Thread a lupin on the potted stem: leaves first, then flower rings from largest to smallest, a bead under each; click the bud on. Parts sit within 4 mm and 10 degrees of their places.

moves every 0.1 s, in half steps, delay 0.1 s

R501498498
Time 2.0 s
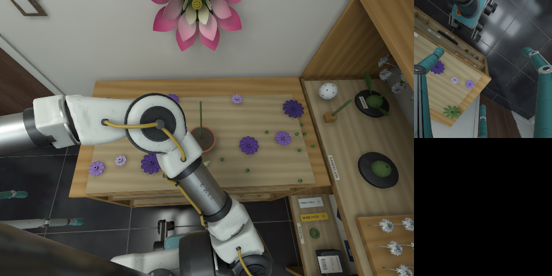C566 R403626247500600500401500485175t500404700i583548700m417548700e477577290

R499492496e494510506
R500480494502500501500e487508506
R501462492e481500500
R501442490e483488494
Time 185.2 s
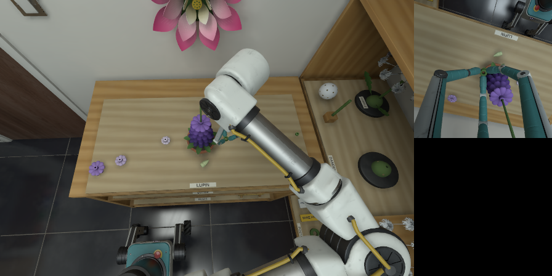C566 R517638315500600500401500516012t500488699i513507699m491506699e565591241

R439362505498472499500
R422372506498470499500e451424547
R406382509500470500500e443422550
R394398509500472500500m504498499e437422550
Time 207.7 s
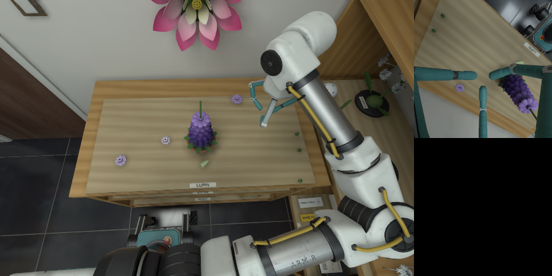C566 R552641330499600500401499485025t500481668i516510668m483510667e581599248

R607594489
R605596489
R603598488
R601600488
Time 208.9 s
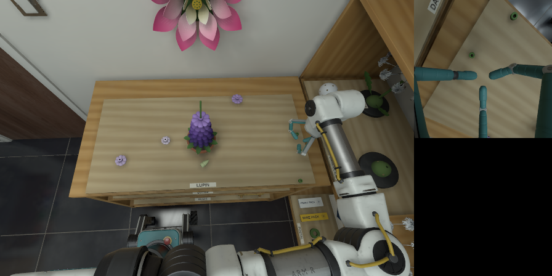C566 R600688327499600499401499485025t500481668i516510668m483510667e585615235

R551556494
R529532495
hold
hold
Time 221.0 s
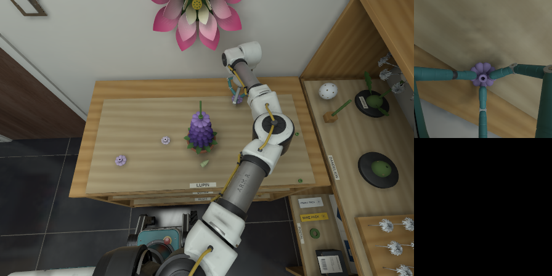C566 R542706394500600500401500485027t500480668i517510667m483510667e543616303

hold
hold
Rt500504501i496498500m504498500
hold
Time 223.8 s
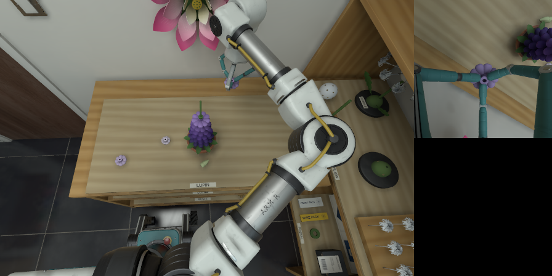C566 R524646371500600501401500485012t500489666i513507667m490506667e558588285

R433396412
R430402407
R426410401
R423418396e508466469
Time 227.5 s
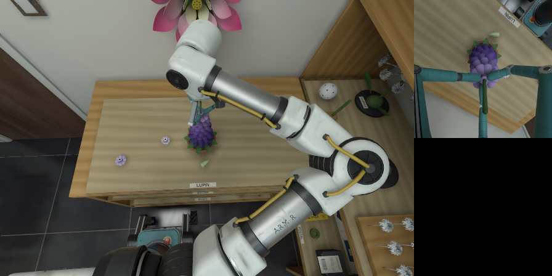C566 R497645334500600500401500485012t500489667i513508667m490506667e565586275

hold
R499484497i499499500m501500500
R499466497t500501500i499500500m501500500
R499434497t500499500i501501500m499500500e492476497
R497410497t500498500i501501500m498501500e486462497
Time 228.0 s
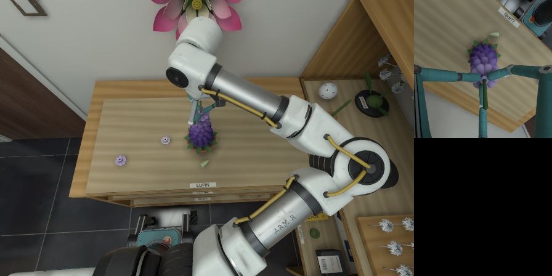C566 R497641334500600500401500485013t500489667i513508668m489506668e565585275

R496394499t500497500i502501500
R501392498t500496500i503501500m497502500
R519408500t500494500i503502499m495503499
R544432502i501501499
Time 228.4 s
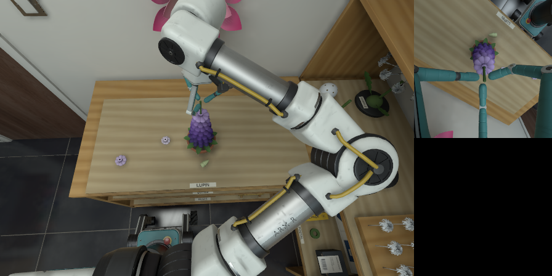C566 R498625334500600500401500485021t500484667i516510668m486508668e562578275

R579464503m497502500
R608488507e539530460
R630510510e548544451
R638524510e546546450
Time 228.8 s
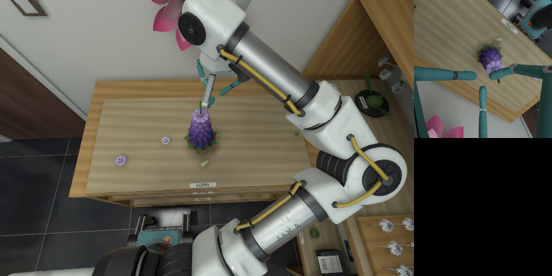C566 R513621336499600500401499485026t500481667i516510667m483510668e567581269

R640540509t500500501
R638552510
R632564509
R628572509
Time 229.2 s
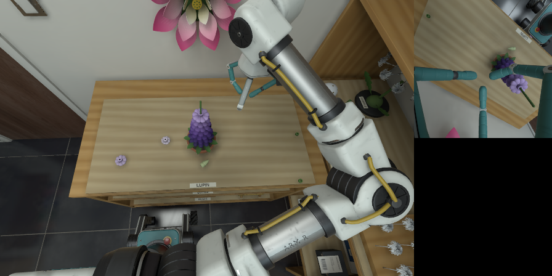C566 R533628338499600500401499485026t500481668i516510667m483510668e573588264

R622580507
R620586508e526550460
R616592507e522546465
R613594508e518540466
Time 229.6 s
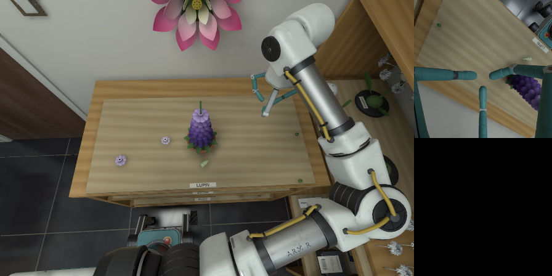C566 R556643340499600500401499485026t500481668i516510667m483510668e579599256

R609598507e516538472
R607600508
R606602506
R606602506
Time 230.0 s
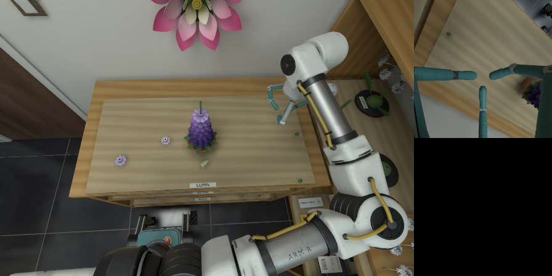C566 R573659342499600499401499485026t500481668i516510667m483510668e581604252

R604604505
R603606507
R601608507
R599606506
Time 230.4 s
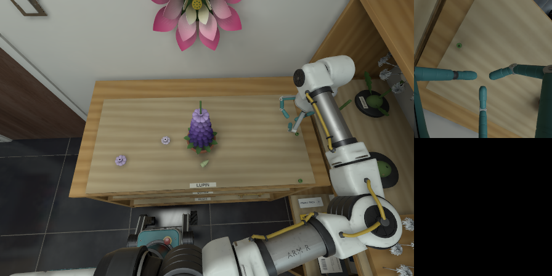C566 R591677344499600499401499485026t500481668i516510667m483510668e581608252

R593602506e491512533
R585596505e487510538
R570578505
R554558503
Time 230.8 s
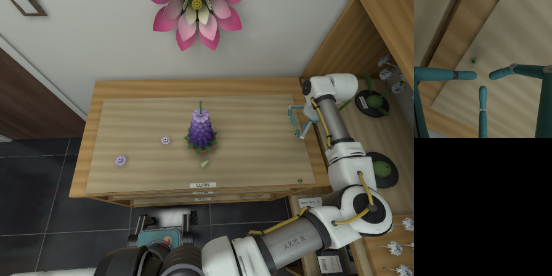C566 R605694345499600499401499485026t500481668i516510667m483510668e580610256

R532534500
hold
hold
hold
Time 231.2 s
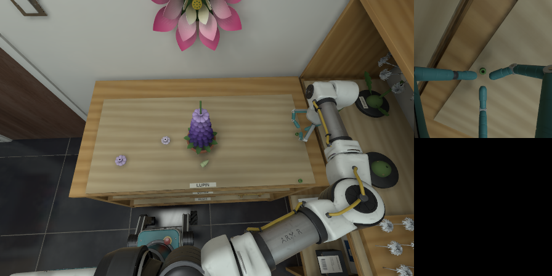C566 R609698346500600500401500485026t500481668i516510667m483510668e579611258

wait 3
R497494497
hold
hold
R496508499
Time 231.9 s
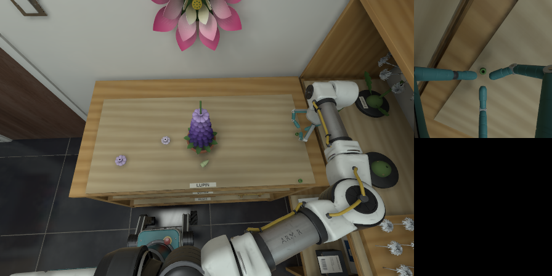C566 R609698346500600500401500485026t500481668i516510667m483510668e579611258

R496522499
R494540498
R496550499
R496550499
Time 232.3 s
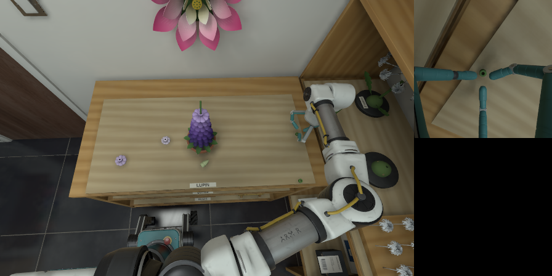C566 R609702346500600500401500485026t500481668i516510667m483510668e579612259

R496542499
R497526497
hold
hold
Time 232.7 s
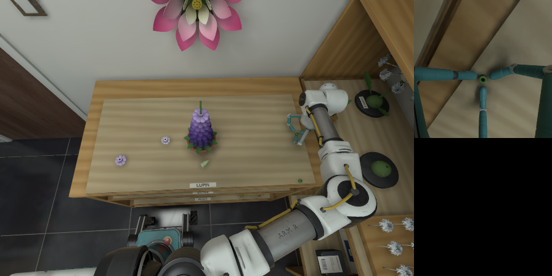C566 R609709346500600500401500485026t500481667i516510667m483510668e578614261

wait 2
Rt500505500i496497500m504498500
hold
Rt500505500m505498500
Rt500504501i496498501m504497500
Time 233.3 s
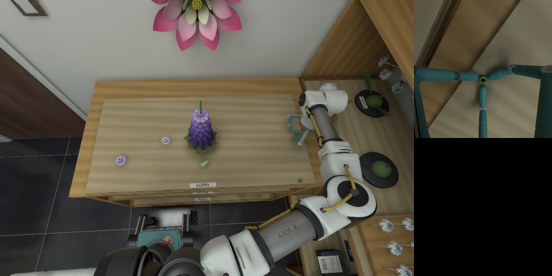C566 R609709346500600500401500485019t500485667i514508667m486508668e578614261

Rt500504501i496498501m504497500
Rt500504500i496498500m504497500
Rt500501499i499499498m502499498
Rt500501498i498498497
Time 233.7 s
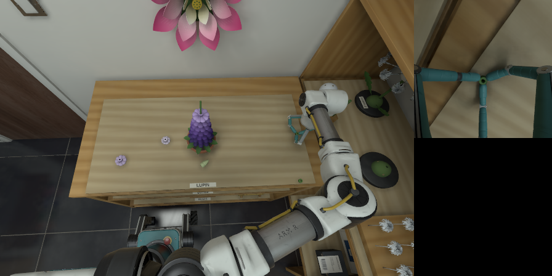C566 R609709346500600500401500485012t500488668i511507668m489506669e578614261

R497492497m502499498
R497476497i498499499
R491448497i499499500
R480420496
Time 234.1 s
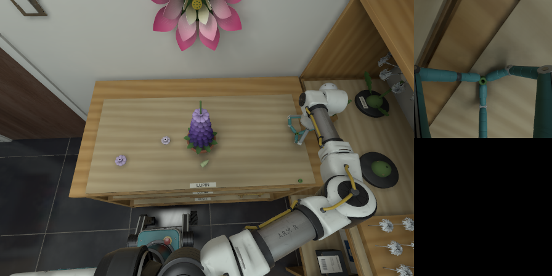C566 R609708346500600500401500485012t500487667i511506667m489506667e578613260

R462398494e508478477
R441382493e509474473
R423376491e508472475
R411374489
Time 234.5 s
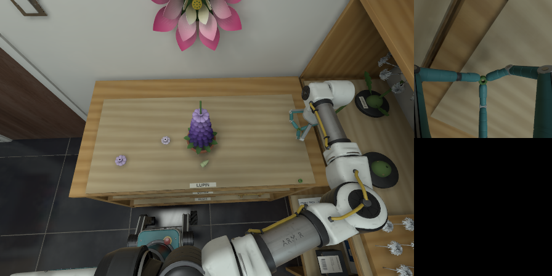C566 R603693346500600500401500485012t500487667i511506667m489506667e580610254

R403376487
R401380486
R399382487
R396384488
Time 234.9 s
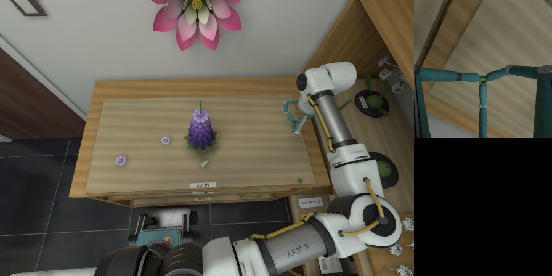C566 R588673344501600501401501485012t500487667i511506667m489506667e581607251

R391388486
R386392487
R382396486
R380400487e485460525
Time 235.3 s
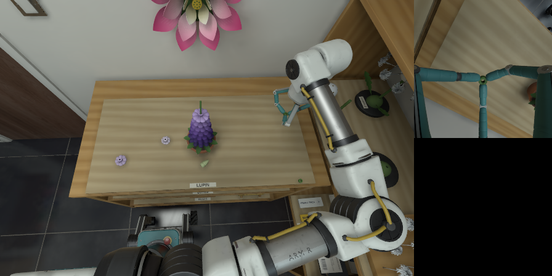C566 R573658342500600501401501485012t500487667i511506667m489506667e581604252

R376406486
R372412485
R368418483
R366422485
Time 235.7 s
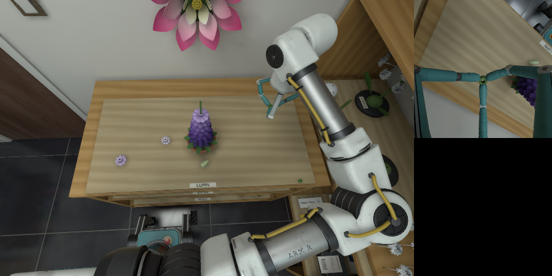C566 R551641340501600500401501485012t500487667i511506667m489506667e577596257

R364426484t500501500i498499498
R362430483e466448544
R360434483e462444544
R358438484e458442545
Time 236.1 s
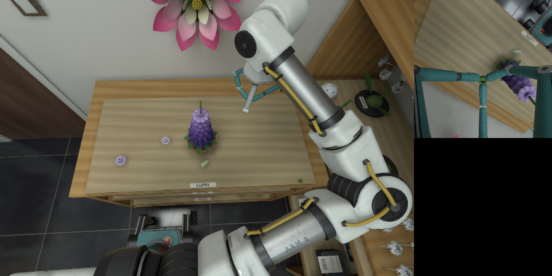C566 R530629338501600500401501485012t500487667i511506666m489506667e572588265

R360444485e453442545
R364450484
R380456485
R403466487
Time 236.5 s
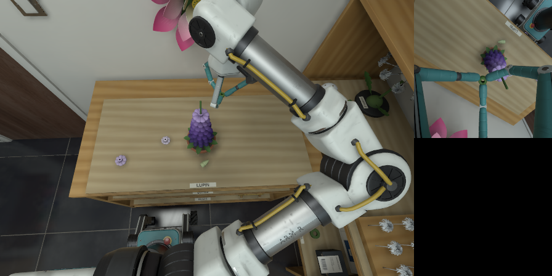C566 R507621335501600500401501485012t500487667i511506666m489506667e564578272

R434476490
R462486494
hold
hold
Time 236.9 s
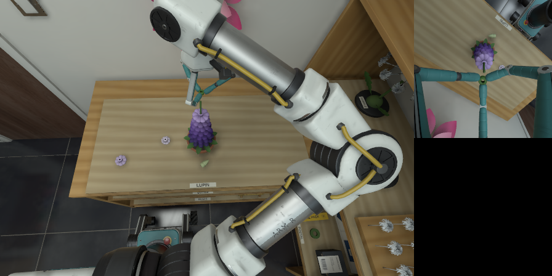C566 R497617334500600500401500485012t500487667i511506666m489506667e560575275

hold
Rt500502499i499499500m501498499
hold
R499498497
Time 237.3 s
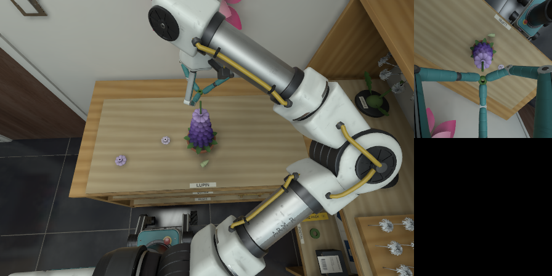C566 R497617334500600500401500485013t500487667i511506667m489506667e560575275

R501498498
hold
hold
hold
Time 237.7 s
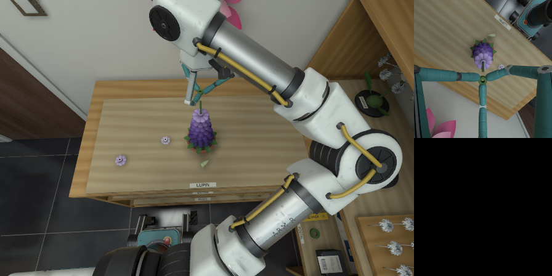C566 R497617334500600500401500485013t500487667i511506667m489506667e560575275

hold
R497514497
R497530497
R497546497e514520496
R497548497
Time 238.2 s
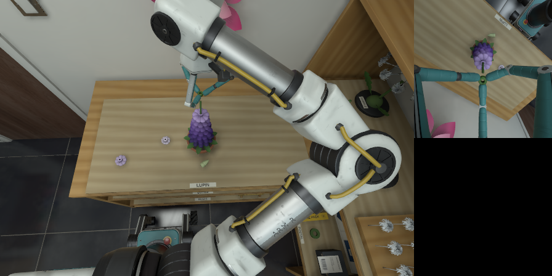C566 R497620334500600500401500485013t500487667i511506667m489506667e560576275

R497542497
R497532497
R496534499
R496540499
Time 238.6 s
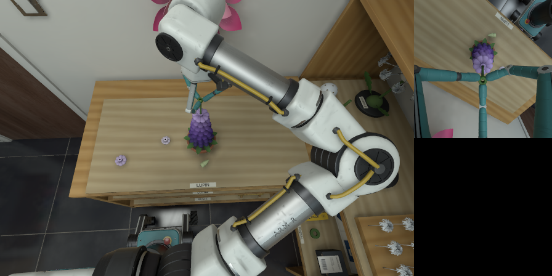C566 R497627334500600500401500485013t500487667i511506667m489506667e562578275

R497558497
R499570497
R499572497e516532495
R497560497e512524496
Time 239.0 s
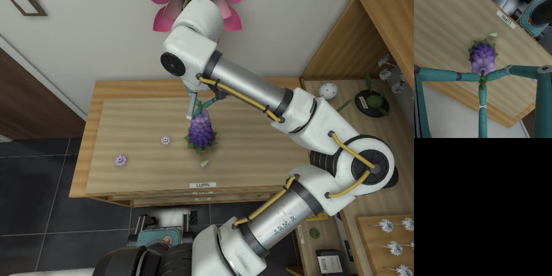C566 R497638334500600500401500485012t500487667i511506667m489506667e564584275

R497538497
hold
hold
hold
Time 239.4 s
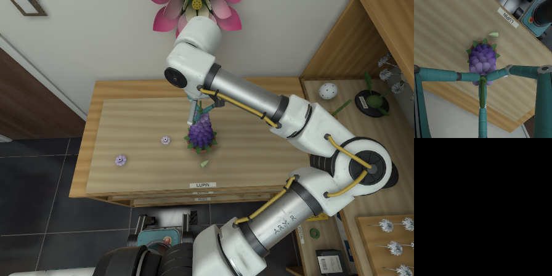C566 R497643334500600500401500485012t500487667i511506667m489506667e565585275

hold
R498484499t500501499i499500500m501500500
R498466499t500501500i499500500m501500500
R498436499t500499500i501500500m499500500
R497414497t500498500i502501500m498501500
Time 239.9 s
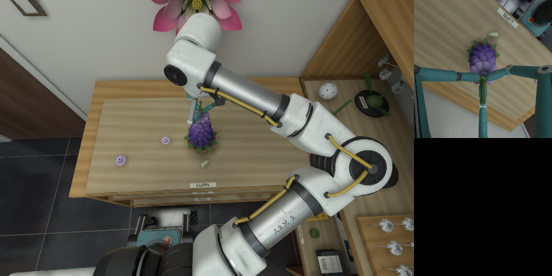C566 R497639334500600500401500485013t500487667i512507667m489506667e564584275

R495398496t500497500i503501500m497501500e483462501
R489396494t500497500i503502500m497502500e478456501
R470410490t500495500i504502500m496503500
R444434485i503502500
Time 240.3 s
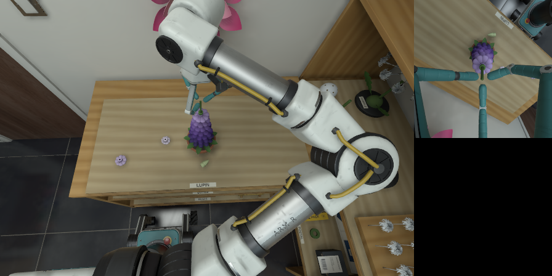C566 R496624333500600500401500485022t500483667i515508667m485508667e561577275

R410466478
R385494472e451464534
R370520467
R366540466
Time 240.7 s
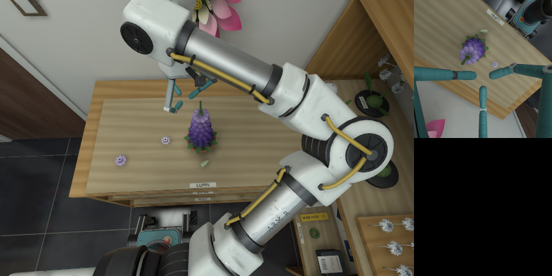C566 R480621330500600500401500485026t500480667i517509668m483510667e553570280

R376564467
R387586471e452504547
R403606474e461516546
R417618476e464522545
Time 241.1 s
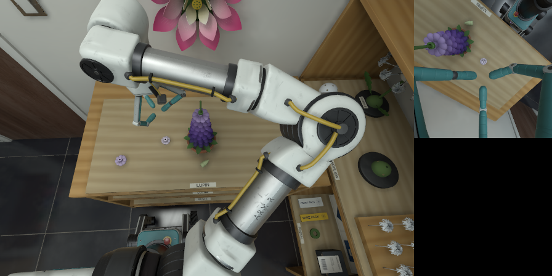C566 R463631326501600500401501485026t500480667i517509668m483510667e545569286

R430628481
R442634485
R449638487
R454638487e474556546
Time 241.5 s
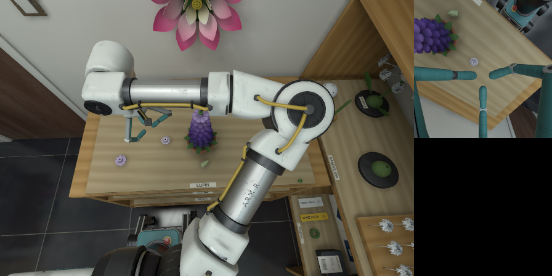C566 R451655323501600500401501485026t500480667i517509668m483510667e538575296

R450636485e468554546
R441632482e454554550
R427624480
R413614477
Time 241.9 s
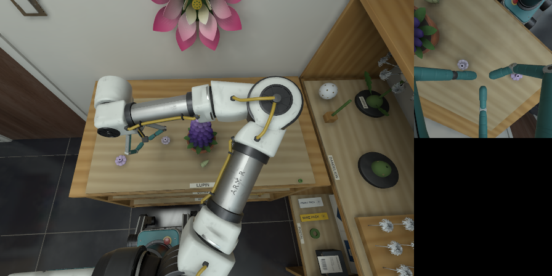C566 R442677320501600500401500485026t500480667i517509668m483510667e529583305

R397598474
R384582469e390544552
R377564469e386538544
R381546471e385528533
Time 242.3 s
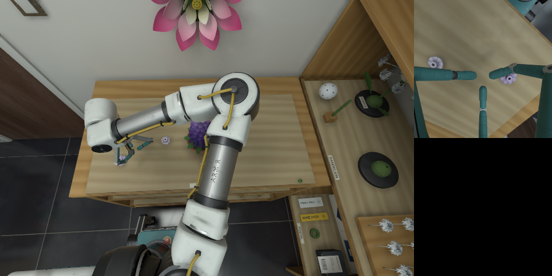C566 R425691316501600500401501485026t500480667i517509668m483510667e511591314

R399530473e406522523
R423518478
R452508486
hold
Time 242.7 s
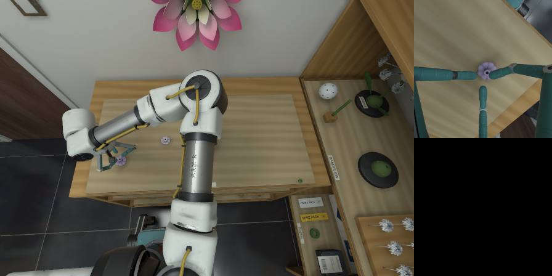C566 R411696312501600500401501485026t500480667i517509668m483510667e497593317

R491498497
hold
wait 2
R498510499
R500524500
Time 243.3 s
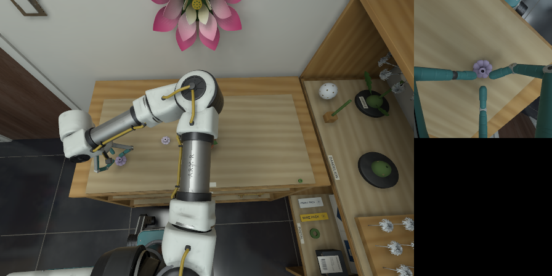C566 R410696312500600500401500485026t500480667i517509668m483510667e497594317

R500544500
R500554500
R500554500
R499544497
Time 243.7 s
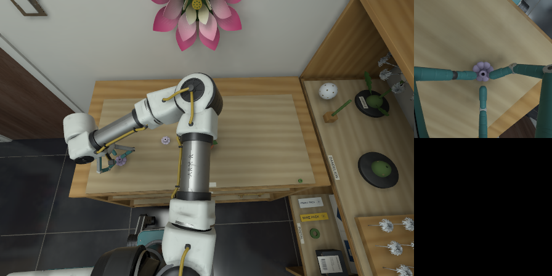C566 R410701313500600500401500485026t500480667i517509668m483510667e496597317

R499528497
hold
hold
Rt500499501m499500500
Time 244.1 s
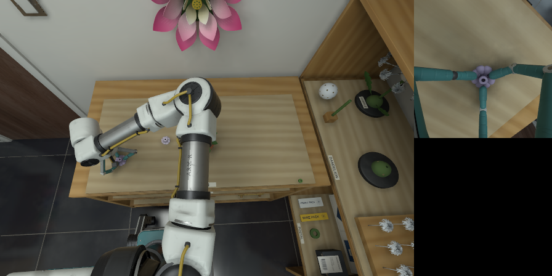C566 R410707313500600500401500485026t500481666i517509667m483510667e495601318

Ri500501500
Rt500499502
Rt500503501i496498500m504498500
hold
Rt500504501
Rt500503501i496498500m504498500
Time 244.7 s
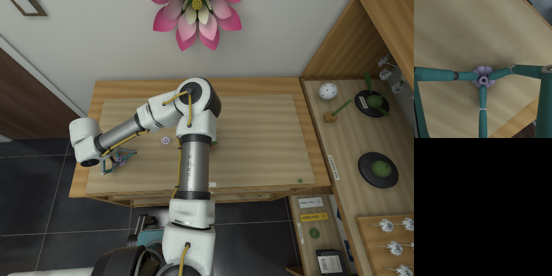C566 R410707313500600500401500485019t500484666i514508667m486508667e495601318

Rt500503501i496498500m504498500
Rt500500502i500500501
Rt500499501i500499500m500499500
Rt500501499i497498498m502499498
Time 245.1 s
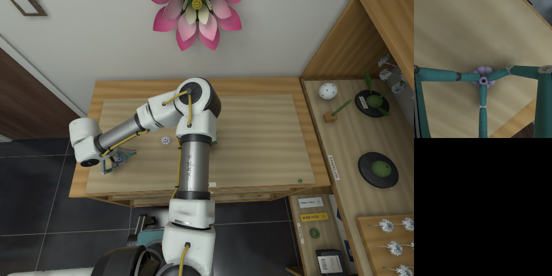C566 R410707313500600500401500485014t500487666i512507667m489506667e495601318

R499496497
R499480497e505484497
R503456499t500501500m502499499e513468494
R510426501
R524404504
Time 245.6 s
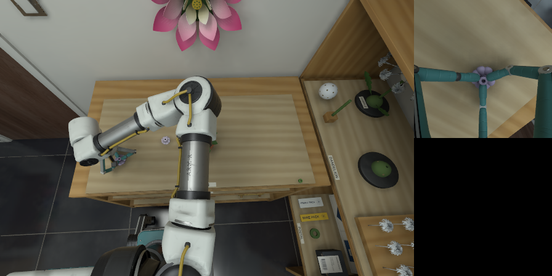C566 R410703313500600500401500485013t500487666i512507667m489506666e497597317

R542386508
R556376510e575430470
R565372513e584432465
R571374515
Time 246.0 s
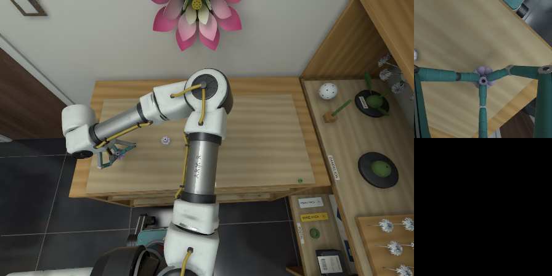C566 R416688314500600500401500485013t500487666i512507667m489506666e504589315

R575376515
R579378516e584448452
R581378517e582454450
R585380518e579458446
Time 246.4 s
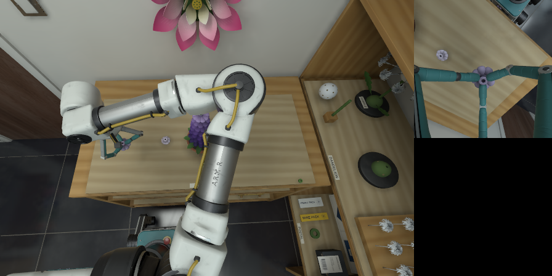C566 R430666317499600500401499485013t500487666i511507667m489506666e521577306

R589386519e582468445
R595392519e580474443
R599396520e581480441
R604402522
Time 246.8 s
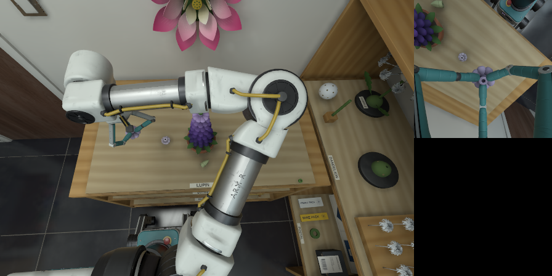C566 R444648321499600500401499485013t500487666i511507667m489506666e535572297

R610408524
R614416526
R618420527
R622426526e563508445
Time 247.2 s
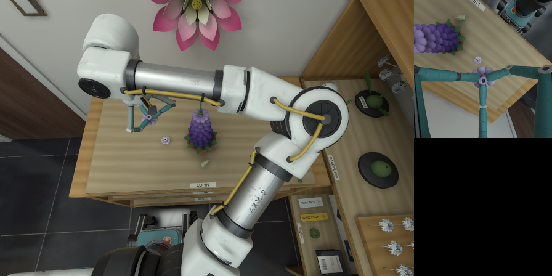C566 R462633325499600500401499485013t500487666i511507667m489506666e547573288

R624432527t500502499i498498499m502499500
R624438527
R620446526
R604456522
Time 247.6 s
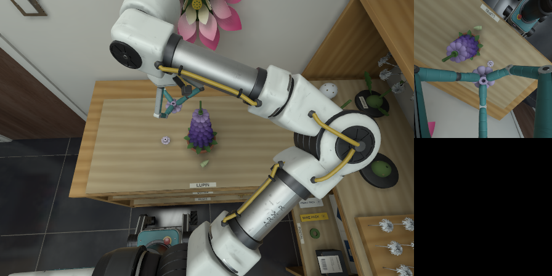C566 R483623330499600500401499485013t500487666i512507667m489506667e556575280

R583468517e531514470
R556478510
R530486506
hold
